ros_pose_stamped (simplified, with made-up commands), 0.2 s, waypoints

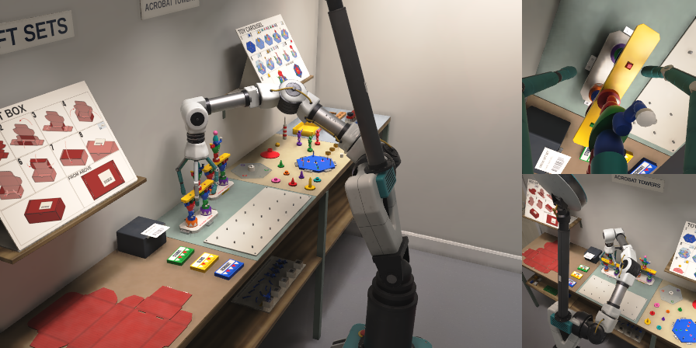R 693 48 99, 1 0 -100, -100 7 -1, 104, tips 0 -58 200, 51 29 199, -51 29 199. Camera -228 1682 1002, 35 -84 -40, -92 -39 0
pose: {position: {x: 0.6935, y: 0.0485, z: 0.0992}, orientation: {x: -0.682, y: 0.731, z: -0.001, w: 0.003}}
gripper: {position: 0.1041}
thumb: {thumb_x: 0.0000, thumb_y: -0.0584, thumb_z: 0.1995}
index: {index_x: 0.0508, index_y: 0.0292, index_z: 0.1993}
middle: {middle_x: -0.0506, middle_y: 0.0290, middle_z: 0.1995}

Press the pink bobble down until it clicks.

pose: {position: {x: 0.6935, y: 0.0476, z: 0.0964}, orientation: {x: -0.683, y: 0.731, z: 0.000, w: -0.001}}
gripper: {position: 0.1042}
thumb: {thumb_x: 0.0000, thumb_y: -0.0586, thumb_z: 0.1995}
index: {index_x: 0.0511, index_y: 0.0295, index_z: 0.1993}
middle: {middle_x: -0.0510, middle_y: 0.0297, middle_z: 0.1994}
